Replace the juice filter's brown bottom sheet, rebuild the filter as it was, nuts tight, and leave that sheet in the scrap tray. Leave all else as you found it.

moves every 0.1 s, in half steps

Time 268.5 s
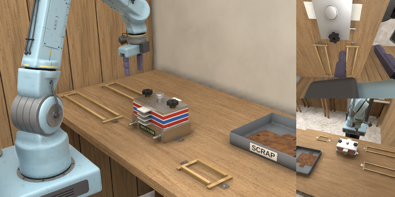C520 R484604600500600500436500423056e435512549

hold
R500500500
hold
hold
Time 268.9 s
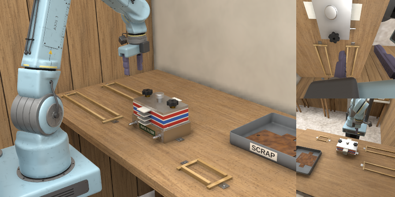C520 R484604600500600500436500424056e435512549

hold
hold
hold
hold
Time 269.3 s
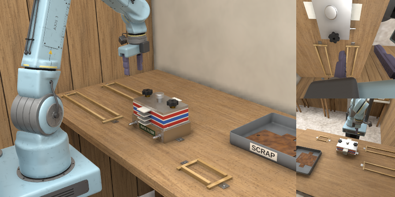C520 R484604600500600500436500424056e435512549

done
